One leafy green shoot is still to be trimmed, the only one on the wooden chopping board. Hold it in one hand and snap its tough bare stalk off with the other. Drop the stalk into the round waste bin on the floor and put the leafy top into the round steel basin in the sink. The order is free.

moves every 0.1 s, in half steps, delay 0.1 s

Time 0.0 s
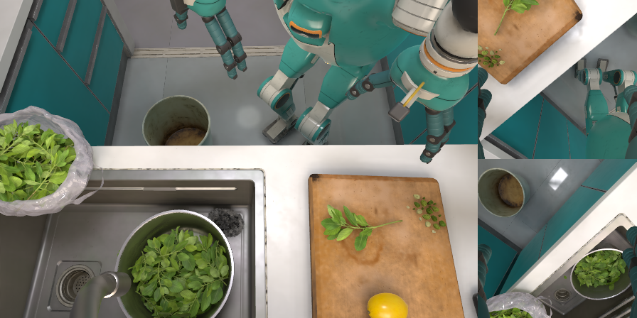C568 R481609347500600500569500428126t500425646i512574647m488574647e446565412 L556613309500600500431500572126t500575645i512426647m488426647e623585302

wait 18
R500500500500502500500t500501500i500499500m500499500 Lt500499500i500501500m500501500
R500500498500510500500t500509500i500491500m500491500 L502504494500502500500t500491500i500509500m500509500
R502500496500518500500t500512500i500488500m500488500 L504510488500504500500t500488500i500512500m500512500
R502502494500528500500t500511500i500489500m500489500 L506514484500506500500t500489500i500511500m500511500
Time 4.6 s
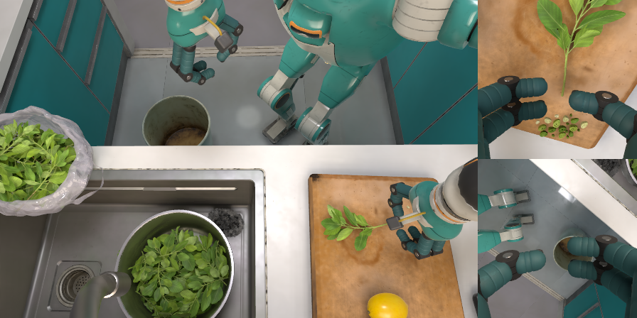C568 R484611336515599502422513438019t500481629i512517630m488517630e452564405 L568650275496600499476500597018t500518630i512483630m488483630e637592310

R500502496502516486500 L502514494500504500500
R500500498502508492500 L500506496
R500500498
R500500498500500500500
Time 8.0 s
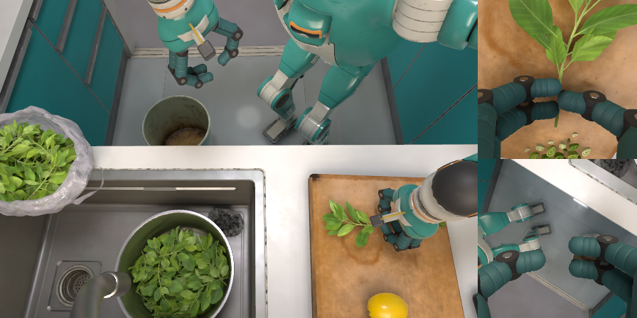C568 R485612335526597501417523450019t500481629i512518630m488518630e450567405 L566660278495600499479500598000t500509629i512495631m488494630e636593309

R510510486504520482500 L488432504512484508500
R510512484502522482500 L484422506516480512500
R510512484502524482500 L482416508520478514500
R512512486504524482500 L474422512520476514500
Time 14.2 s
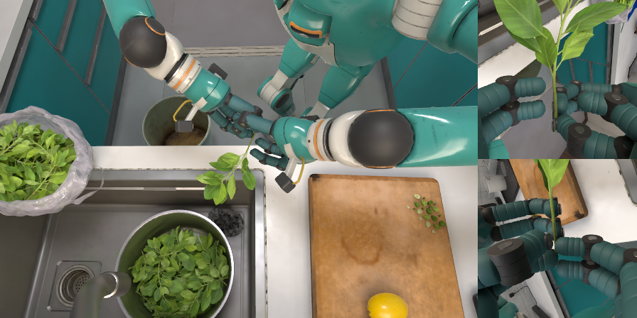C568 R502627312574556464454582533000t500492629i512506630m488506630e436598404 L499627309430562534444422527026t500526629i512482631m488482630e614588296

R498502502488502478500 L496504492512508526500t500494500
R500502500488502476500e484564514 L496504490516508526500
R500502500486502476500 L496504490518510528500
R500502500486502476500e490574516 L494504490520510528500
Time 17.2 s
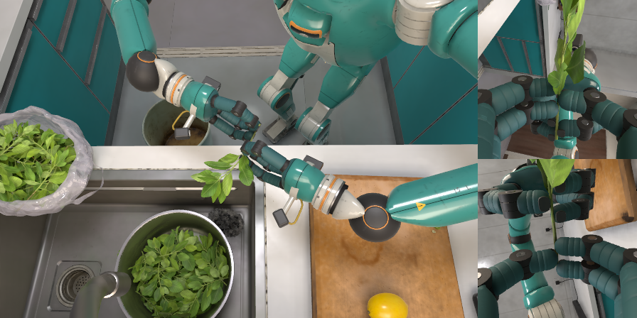C568 R502627312587515453491599514000t500492629i512506630m488506630e433630411 L496627304417513555485401501000t500509630i512493631m488494631e613596293

Lt500497498i500503499m500503499
Lm500502500
hold
Lt500498499
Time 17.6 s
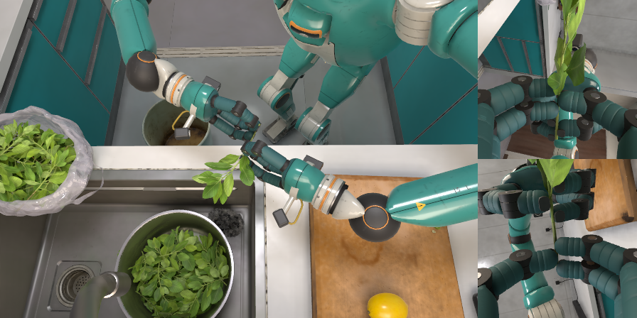C568 R502627312587515453491599514000t500492629i512506630m488506630e433631411 L496627304417513555485401501000t500509629i512494630m488494630e613596293

hold
R500500500498500502500t500502499m500498498 L500500500502500498500
R500502500494500504500m500497498 L500502500506500496500
R502502500490500504500i500498498 L498502500508500494500
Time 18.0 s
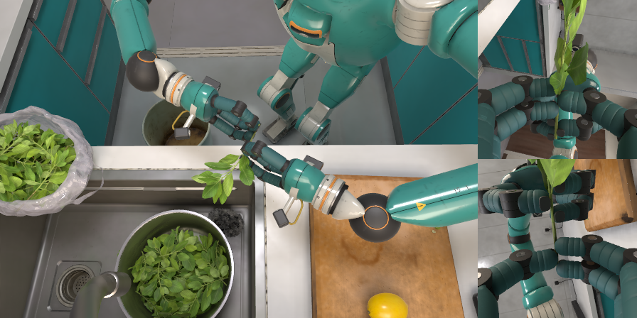C568 R502627312587515453490599513000t500492629i512506630m488506630e433630411 L496627304417513555484401499000t500509629i512494631m488494630e613596293

R502502500490500506500 L498502500508500494500
R500502502490500506500 L500502500510500494500
R500504502490500506500i500498499 L500502500510500494500
R502504502492500506500 L498502498508500494500
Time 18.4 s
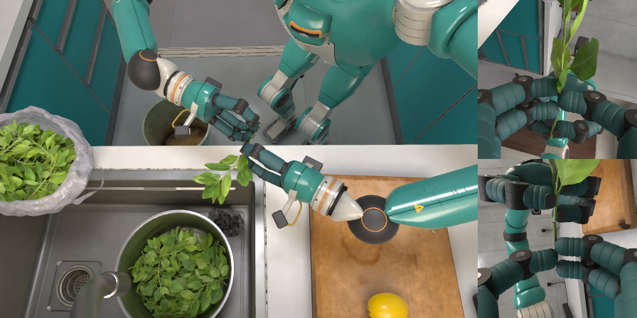C568 R502627312586515452486599505000t500492629i512506630m488506630e433632411 L496627304418513556480402492000t500509629i512494630m488494630e612597293

R504502504494500504500 L496502496506500496500
R502502504496500504500 L498502496506500498500
hold
R500500500498500500500
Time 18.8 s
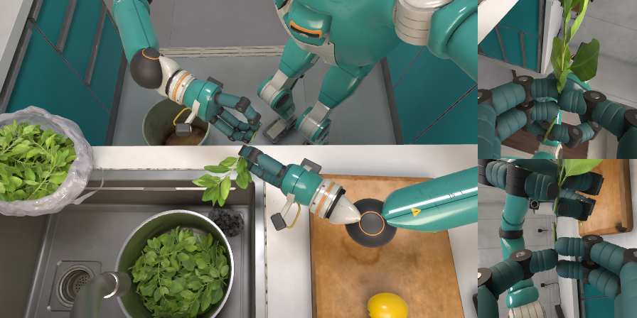C568 R502628313586516451483598501000t500492629i512506630m488506630e432632412 L496627303419512557477403488000t500509629i512494630m488494630e611597292

hold
hold
R498498526502500504500 L484504480496496494500
R491498556504500508500 L467508455492494488500
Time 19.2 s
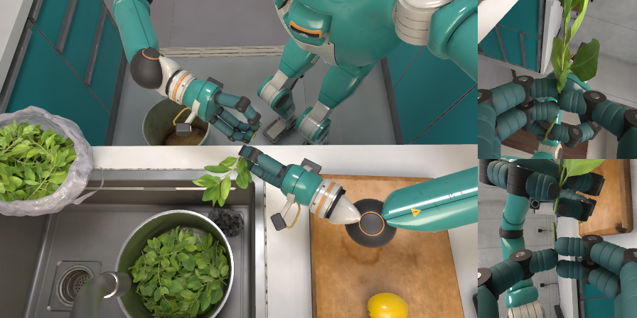C568 R502628314586516451483598501000t500492629i512506630m488506630e432633412 L496628303418513556476404488000t500509629i512494630m488494630e611597292

R477504578506502512500 L449520441490492486500
R464512587506502516500 L439536435490488484500
R454520589506502518500 L433542433488488482500e424502483
R449526585508500516500 L433542433488488482500e418496487
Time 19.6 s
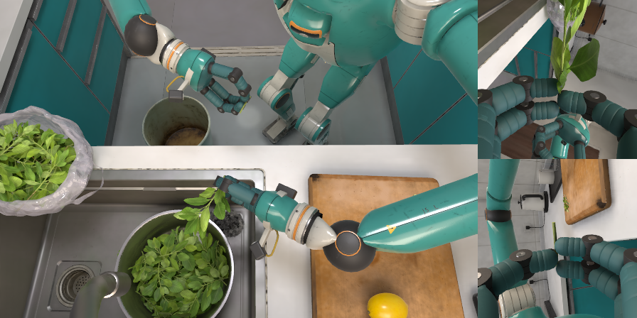C568 R497630331583526450472596505000t500492629i512506630m488506630e425627427 L484634289417526549466406493000t500509629i512494630m488494630e601599289

R445528583508500516500 L433544435488488480500e416502491
R445530583506500516500 L435550435486488480500e416508495
R445530583506500516500 L441560441486486480500
R443528581508502516500 L449570447486486480500
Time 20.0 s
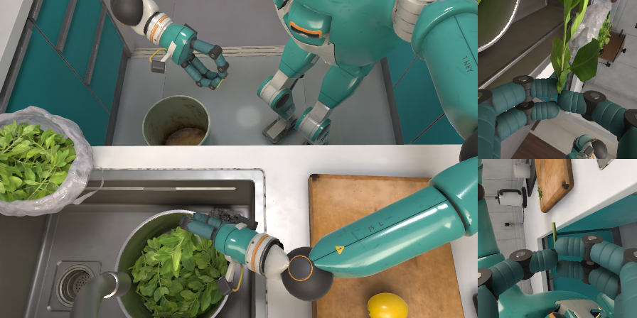C568 R485637350578539451461591510000t500492629i512506630m488506630e420622448 L469645275419542540453412498000t500509629i512494630m488494630e582599286

R445534579508502516500 L459584459486486480500
R445538579506500518500 L469592469486486480500
R445544575508500518500 L478598480486488480500
R445548571508502518500e519464568 L484598486488488482500e456524509
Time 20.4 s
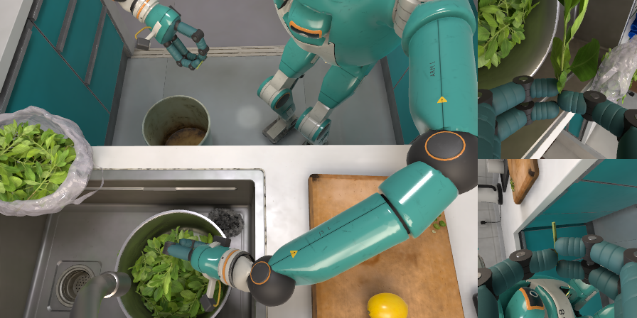C568 R472645368571551452449585515000t500492629i512506630m488506630e422617468 L460664266423558527440420501000t500509629i512494630m488494630e566605287

R447556567508502518500e519466560 L488590488490490484500t500498500i500503498m500502499e460524511
R447562561508502518500e519474550 L492576492490492488500e466526507
R449570555508502518500 L496558496
R451574549508502518500 L498542498498498498500i500502498
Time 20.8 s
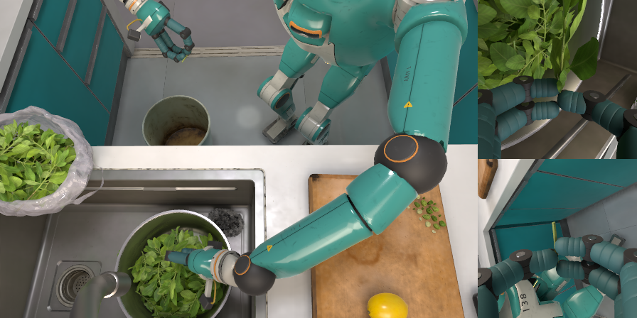C568 R460658382562563454438576521000t500492629i512506630m488506630e426610482 L458683264429568518432427502000t500509629i512495630m488495630e557611289

R453580543508502518500 L500524500t500499500i500501500m500501500
R455584537508502518500 Lt500501500i500499500m500499500
R457588531508502518500 L500500500t500503500i500498500m500498500
R460590523506502518500 Lt500504500i500496500m500496500
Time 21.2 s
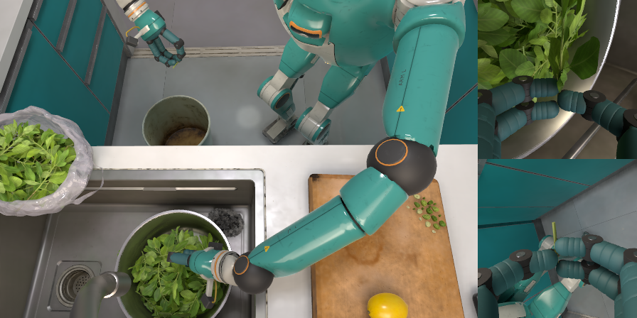C568 R448679393551575457428564527000t500492629i512506630m488506630e428610487 L458687264429568517431427502000t500510629i512493631m488494630e556615290

R462594519506502518500 Lt500505500i500495500m500495500
R462594519508502518500 L502498500t500512501i500487500m500487500
R462594519508502518500 L510480498t500517500i500483500m500483500
R464594517506502518500e496532490 L522460494i500484500m500484500
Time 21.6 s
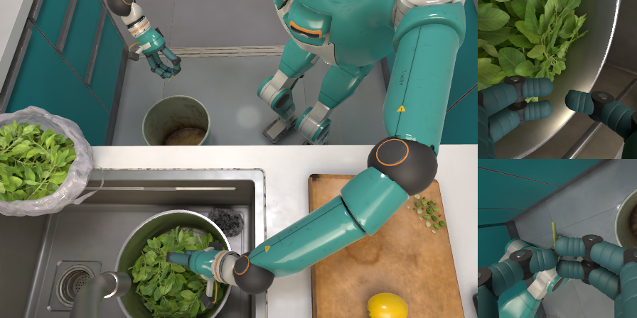C568 R440697397542582460422555530000t500492629i512506630m488506630e428616486 L458687264429568518431428502016t500518630i512485630m488486630e556614290

R464592517506504518500e496534486 L532440491
R464592517506504518500e496536484 L536424491
R464594519508502518500 L530414493
R464594517508502518500 L524410494m500499500
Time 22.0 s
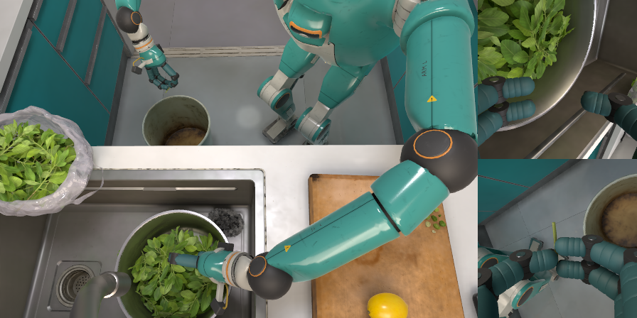C568 R432719401530588463416543534000t500492629i512506630m488506630e427624483 L465672262429568517431427502039t500529629i512472631m488473630e564604288

R464594517506502518500 L518408494
R464594517506502518500 L516414494e520448508
R464594519506504516500 L514430496
R464590517506504516500 L510450498
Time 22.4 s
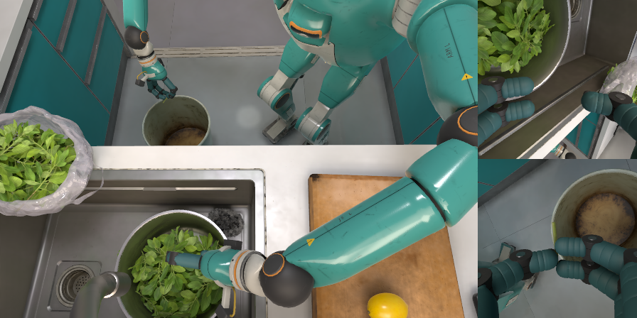C568 R423740405518593468412530537000t500492629i512506630m488506630e427635479 L469653261429568517431427502040t500530629i512472631m488472630e571592289

R470574515506502514500 L504474500
R478554510504500512500 L500492500
R488528506502500508500
R496508502
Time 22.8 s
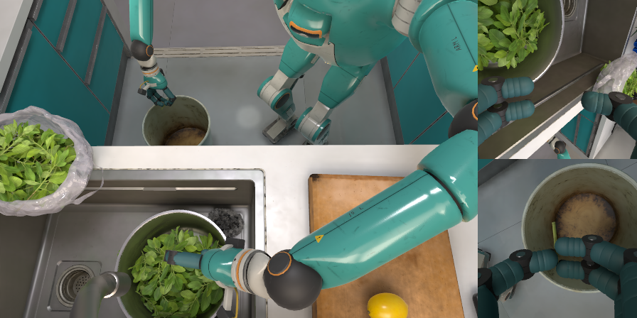C568 R417755408509595471410521538000t500492629i512506630m488506630e429646475 L470648261429568518431428502040t500530629i512472631m488472630e572588289

L500500500
hold
Ri500499499
Rt500501500i500499500m500499500
Rt500499500i500501500m500501500
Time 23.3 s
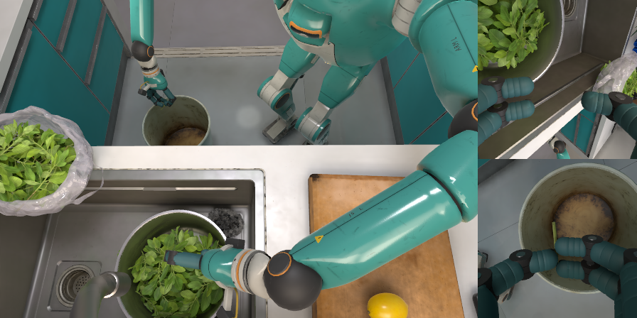C568 R417755408508595471410520539000t500492629i512506630m488506630e429646474 L470648261429568518431427502040t500530629i512472631m488472630e572588289

Rt500497500i500502500m500502500
Rt500496500i500504500m500504500
Rt500492500i500509500m500509500
hold
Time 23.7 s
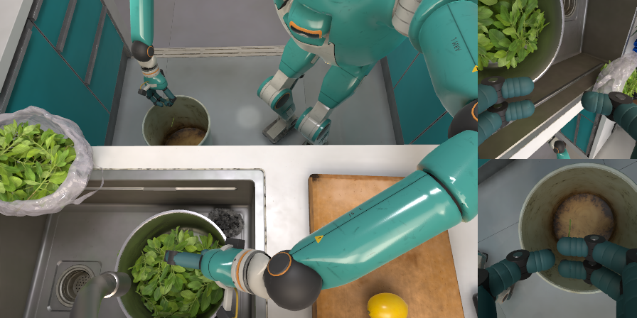C568 R417755408508595471410520539003t500489629i512509630m488509630e429646474 L470648261429568518431427502040t500530629i512472631m488472630e572588289

hold
hold
hold
R500498500t500497500i500503500m500504500
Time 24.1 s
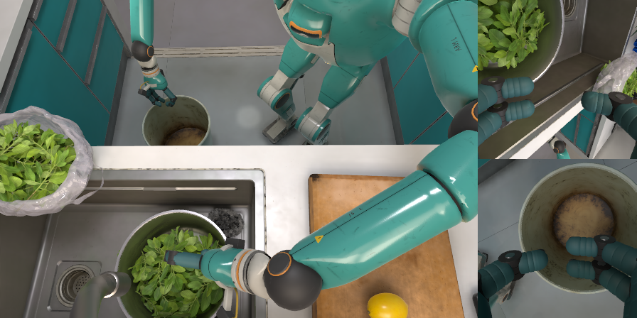C568 R417755408508595471410520539015t500483629i512516630m488515630e429646474 L470648261429568518431427502040t500530629i512472631m488472630e572588289

R500480500t500489501i500512500m500512500
R500456500t500488500m500512500
R500434500e488446518
R500418500t500496500i500504500e488436522
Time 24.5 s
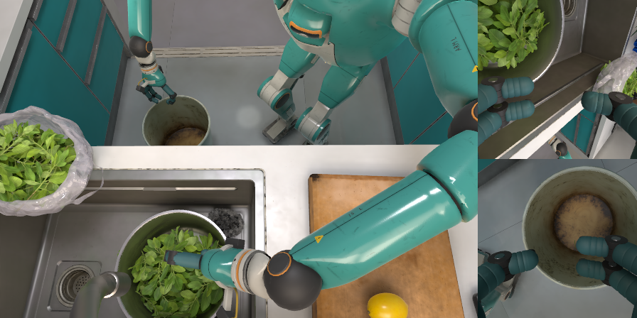C568 R417748408508595471410520539035t500473630i512525630m488526630e429643476 L470648261429568518431427502040t500530629i512472631m488472630e572588289

R500414502e492436524
R500416500
R500432500
R500452500
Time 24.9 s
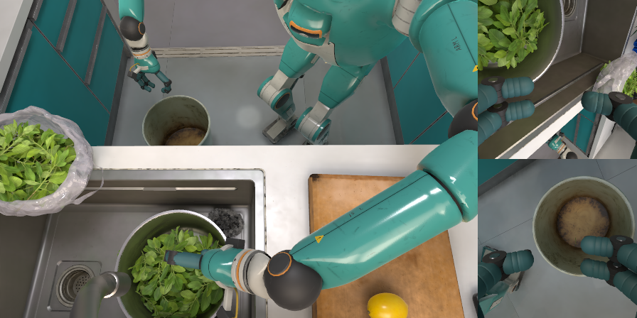C568 R417730408508595471410519539040t500471630i512528630m488528630e427629481 L470648261429568518431427502040t500530629i512472631m488472630e572588289

R500474500
hold
hold
hold
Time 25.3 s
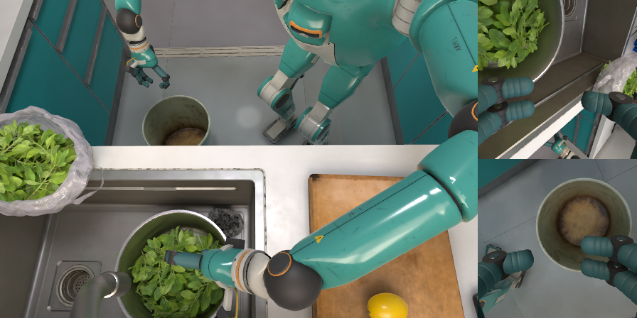C568 R417725408508595471410520539040t500471630i512528630m488528630e427624483 L470648261429568518431427502040t500530629i512472631m488472630e572588289

hold
hold
hold
hold
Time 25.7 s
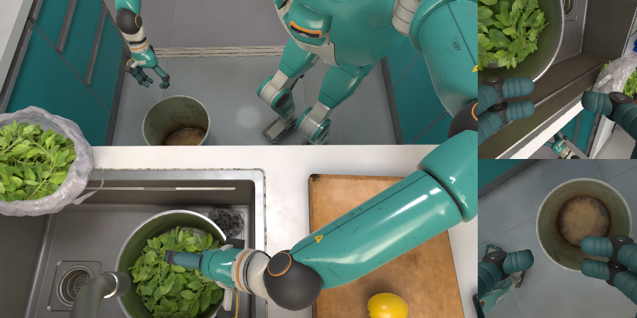C568 R417725408508595471410520539040t500471630i512528630m488528630e427624483 L470648261429568518431427502040t500530629i512472631m488472630e572588289

hold
hold
hold
hold
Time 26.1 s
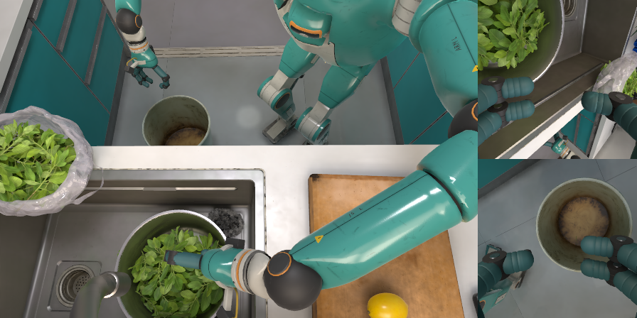C568 R417725408508595471410520539040t500471630i512528630m488528630e427624483 L470648261429568518431427502040t500530629i512472631m488472631e572588289

done
